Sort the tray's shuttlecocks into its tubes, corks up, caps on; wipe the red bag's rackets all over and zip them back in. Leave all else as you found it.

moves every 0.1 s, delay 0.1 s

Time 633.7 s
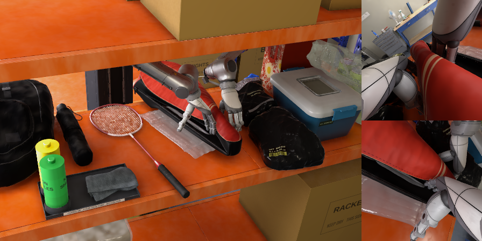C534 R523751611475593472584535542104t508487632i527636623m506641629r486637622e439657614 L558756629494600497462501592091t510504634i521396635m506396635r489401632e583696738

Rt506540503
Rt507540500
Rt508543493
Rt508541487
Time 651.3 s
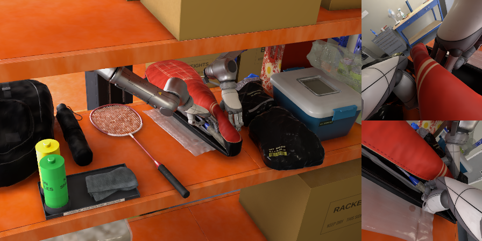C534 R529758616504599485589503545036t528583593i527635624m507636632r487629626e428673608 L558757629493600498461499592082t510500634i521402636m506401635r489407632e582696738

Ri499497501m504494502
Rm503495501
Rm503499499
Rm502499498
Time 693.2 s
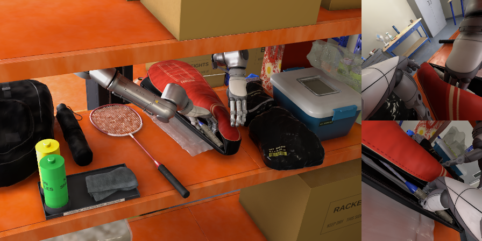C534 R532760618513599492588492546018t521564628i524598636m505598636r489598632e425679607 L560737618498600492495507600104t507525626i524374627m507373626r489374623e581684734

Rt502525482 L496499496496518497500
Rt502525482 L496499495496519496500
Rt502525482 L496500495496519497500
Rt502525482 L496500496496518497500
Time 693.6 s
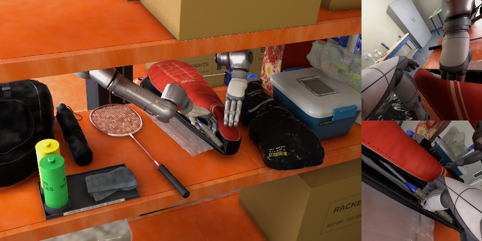C534 R532760618513599492588492546018t521564628i524598636m505598636r489598632e425679607 L559737615500599487523513596104t507527625i525371624m507371625r489371621e580684733

Rt502525482 L496499496496518497500
Rt502525482 L496499496497518496500
Rt502525482 L497500495497518496500
Rt502525482 L496500495496519497500
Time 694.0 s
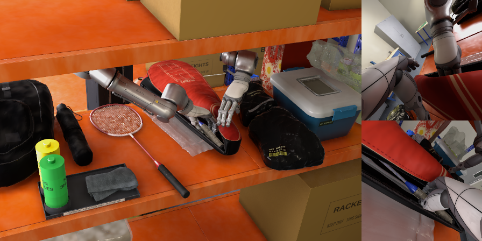C534 R532760618513599492588492546018t521564628i524598636m505598636r489598632e425679607 L557737612500598482548516586104t507527625i524371624m507371625r489371621e578687730

Rt502525482 L497501496496518497500
Rt502525482 L497502497497516497500
Rt502525482 L498509498498511497500
Rt502525482 L499518500499505499500
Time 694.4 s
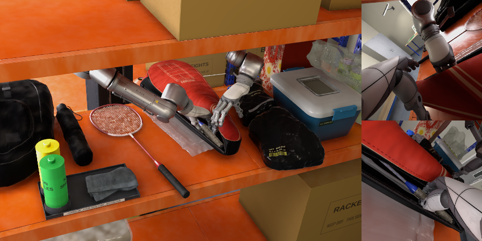C534 R532760618513599492588492546018t521564628i524598636m505598636r489598632e425679607 L556738609499597476569518570104t507527625i524371624m507371625r489371621e574692725

Rt502525482 L499524502e495512495
Rt502525482 L500524502500500500500e495512496
Rt502525482 L500523502
Rt502525482 L499521502
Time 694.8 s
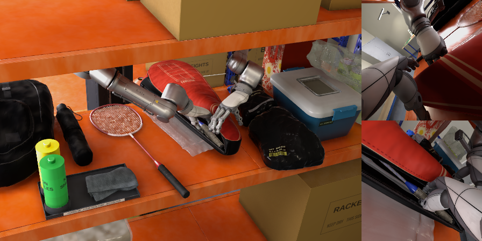C534 R532760618513599492588492546018t521564628i524598636m505598636r489598632e425679607 L556747609499597476573517566104t507527625i524371624m507371625r489371621e572696723

Rt502525482 L499513502
Rt502525482 L500505502
Rt502525482
Rt502525482 Lt500499500
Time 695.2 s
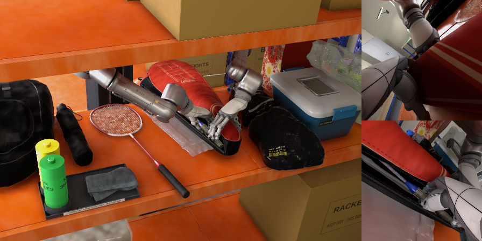C534 R532760618513599492589492546018t521564628i524598636m505598636r489598632e425679607 L555753609499597476573517566104t507527625i524371624m507371625r489371621e572700723

Rt502525482 Lt500500499i500501501
Rt502525482 Lt500497501i500505503m500503503r500504503
Rt502525482 Lt501494502i500508506m500507506r500508506
Rt502525482 Lt501492503i500510507m500510507r500510507
Rt502525482 Lt501489505i500511507m500511507r500511507
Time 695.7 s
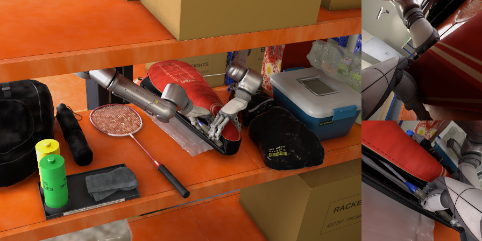C534 R532760618513599492589492546018t521564628i524598636m505598636r489598632e425679607 L555753609499597476573517566104t507524627i524375627m507374628r489374624e572700723

Rt502525482 Lt501490505i500511505m500511505r500511505
Rt502525482 Lt501494503i500512503m500511503r500511503
Rt503525482 Lt500498500i500511501m500511501r500511501
Rt503525482 Lt498513494i500509500m500511500r500511501
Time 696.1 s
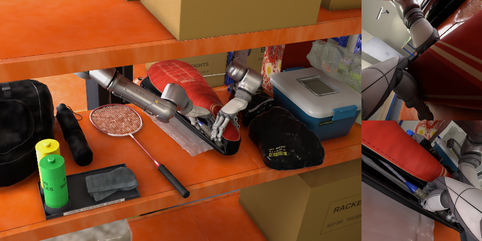C534 R532760618513599492588492546018t521564628i524598636m505598636r489598632e425679607 L556753609499597476573517566104t508514631i524390635m506388635r489387631e572700723

Rt502525482 Li500509500m500511500r500512501
Rt502525482 Li501509500m500511500r500513500
Rt502525482 Li501510500m500511500r500512500
Rt502525482 Li500510500m500511500r500498500
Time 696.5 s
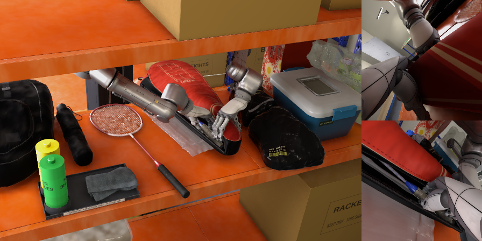C534 R532760618513599492588492546018t521564628i524599636m505598636r489598632e426679607 L555753609499597476573517566104t507527625i525402635m506403635r489398631e571700723

Rt502525482 Li500511500m500511500
Rt502525482 Li500511500m500511500
Rt502525482 Li500501500m500511500
R499499501t502525482r499494500 Li500498500m500511500
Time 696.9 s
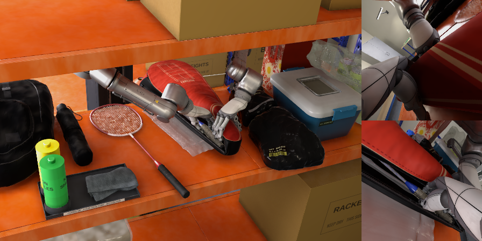C534 R532760618513599492588492546018t521565628i524599636m505598636r490598632e426679607 L555753609499597476573517566098t507528625i525412635m506416635r489396631e571700723

Rt502525482 Lm500512500
Rt502525482 Lt500498501i500501500m500507499r500501500
Rt502525482 Lt499481507i499513499m500506497r500503501
Rt502525482 Lt499463510i498523497m499510495r500506501
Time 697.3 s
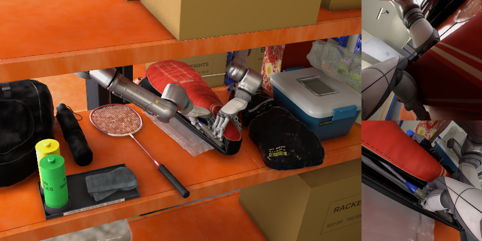C534 R532760618513599492588492546018t521565628i524599636m505598636r490599631e426679607 L555753609499597476573517566094t507527625i525410635m507423637r489397631e572700723

Rt502525482 Lt499462508i498524496m499511495r500506500
Rt502524482r499493500 Lt500470502i498524496m499513497
Rt502524482r499493500 Lt499484501i499524496m500515498r500503500
Rt502524482 Lt498488503i499522497m500514499r500503500
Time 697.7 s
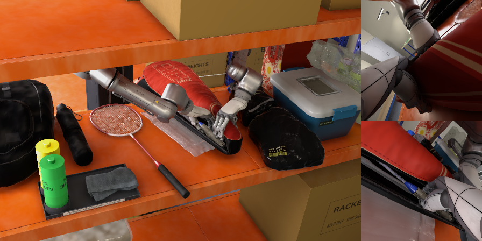C534 R532760618513599492588492547018t522565628i525599635m506599636r490601631e426679607 L555753609498597476573518566058t511497634i524418635m506430634r489403631e572700723

Rt502524483r498493500 Lt498493502m500514498
Rt502524483 Lt499491501i500506500m499515497
Rt502524483r499493500 Lt499488500r500502500
Rt502524483 Lt499487500i500503499r500503500
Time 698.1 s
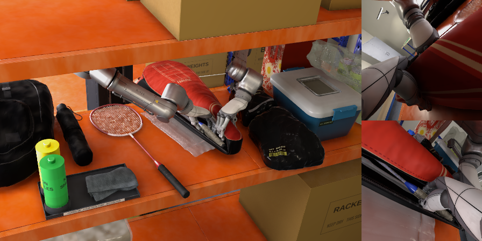C534 R532760618513599491588493546018t522565628i525599635m506599636r490600631e426679607 L555753609499597476573517566043t511497636i523439633m507435637r489406631e572700723

Rt502524483 Lt499486500i500503499m499513495
Rt502524482 Lt499485500i500503499r500503500
Rt502524482 Lt499484500i500504499m499514495r500503500
Rt502524483 Lt499483500i499504499r500503500
Rt502524483r499493500 Lt500482499i499504499m498514494r500504500
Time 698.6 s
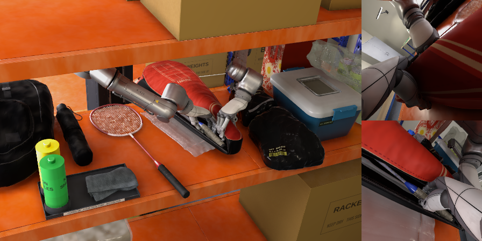C534 R532760618513599491588493546018t521565628i525599635m506599636r490600631e426679607 L555753609499597476573517566036t511493635i524444632m508438637r489410631e571700723

Rt502524483 Lt500480499i499505499m498515494r500504500
Rt502524483 Lt500480498i500505498r500504500
Rt502524483 Lt500478498i499507498m499517494r500504499
Rt502524483 Lt502469493i498513497m498518493r500504499
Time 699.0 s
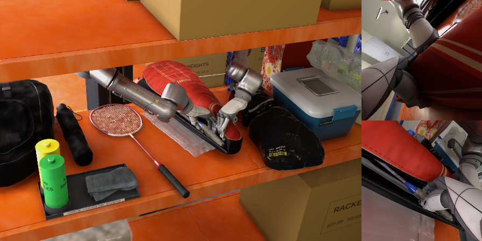C534 R532760618513599491588493546018t521565628i525599635m506599636r490600631e426678607 L555753609499597476573517566029t512489635i523447632m507440637r489415631e571700723

Rt502524482r499492500 Lt502469493i497517496r500504499
Rt502524482 Lt502469493i497516495m499516492r500504500
Rt502525482 Lt502474494m503513493
Rt502525482 Lt500484497i499505498m504510495
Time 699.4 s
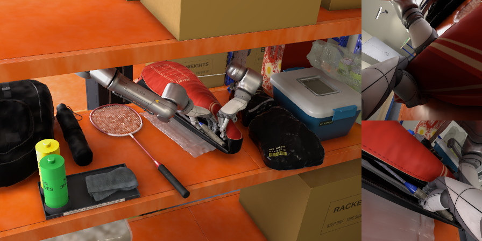C534 R533759617513599491588493546018t521565628i524599635m506599636r490600631e426678607 L555753609499597477574517566012t514479633i522456632m502446637r489419630e571700723

Rt502525482 Lt500490499i500501500m504508496
Rt502525482 Lt500494499i500499500m502507496
Rt502525482 Lt500495500i499500500m500507497
Rt502525482 Lt500495500i499500500m499506497
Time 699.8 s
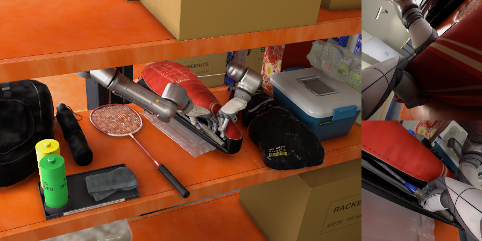C534 R532759617513599491588493546018t521564628i524599635m506599636r490600631e426678607 L555753609499597476573517566018t513483634i524453633m507445638r489421631e571700723

Rt502525482 Lt500494500i500499500
Rt502525482 Lt501493500m500506497r499499501
Rt502525482 Lt501492500
Rt502525482 Lt501492500
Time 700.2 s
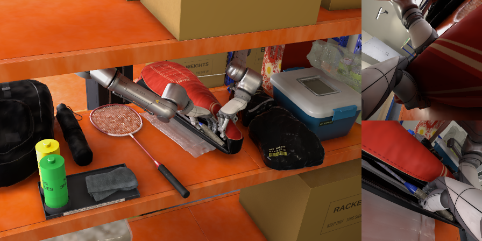C534 R532759617513599491588493546018t521564628i525599635m506599636r490600631e426678607 L555753609499597476574517566028t512491634i525449635m507444638r489420631e571700723

Rt502525482 Lt501489500r500501500
Rt502525482 Lt502485499i499504498m499507496
Rt502525482 Lt502480499i498506498m499509496r500502499
Rt502525482 Lt502476498i498508497m499510495r500503499
Rt502525482 Lt502479498i498506497m499509495
Rt502525482 Lt501483499i498505498m499508496r500501500
Rt502525482 Lt501488499i499502499
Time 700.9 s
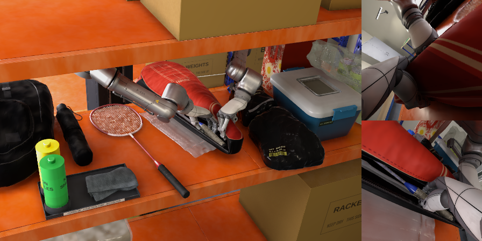C534 R532759618513599491588493546018t521564628i525599635m506599636r490600631e426678607 L555753609499597476573517566022t512487634i525452634m508445637r488421631e571700723

Rt502525482 Lt501491499i499500500m499506497
Rt502525482 Lt501492500i501500500
Rt502525482 Lt501492500
Rt502525482 Lt501490500i500502499
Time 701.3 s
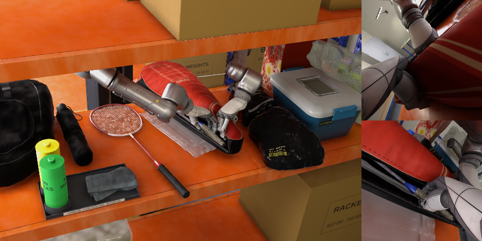C534 R532759618513599491588493546018t521564628i525599635m506599636r490600631e426678607 L555753609499597476573517566027t512490634i524449635m508444638r488421631e571700723

Rt502525482 Lt501487500i498503499
Rt502525482 Lt502485499i498505498m498508496
Rt502525482 Lt502484499
Rt502525482 Lt502483499i498506498
Rt502525482 Lt502483499
Rt502525482 Lt501484499
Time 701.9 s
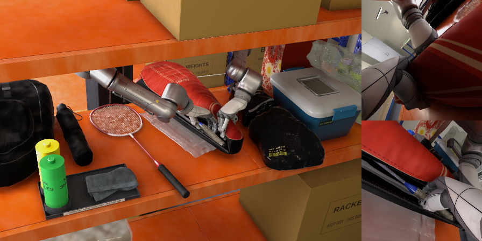C534 R532759618513599492588493546018t521564628i525599635m506599636r490600631e426679607 L555753609499597476574517566027t512490634i525449635m507444638r488421631e571700723

Rt502525482 Lt501485499
Rt502525482 Lt501485499
Rt502525482 L501499500t501486499
Rt502525482 L502500496t501486499i499504498
Rt502525482 L503501493t501486500
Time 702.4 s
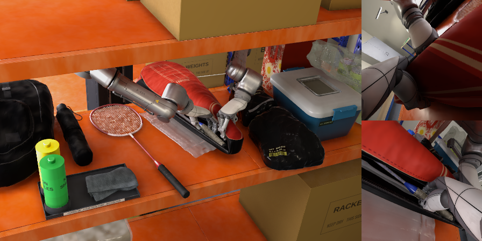C534 R532759617513599491588493546018t521564628i524598635m505599636r490600631e426678607 L555753609499597476573517566025t512489634i524450634m507445637r488422631e571700722

Rt502525482i499472498 L503502491t501486500
Rt502525482 L504502490t501486499i500502499
Rt502525482 L504502490t501485499
Rt502525482r500492501 L505501492t502484499
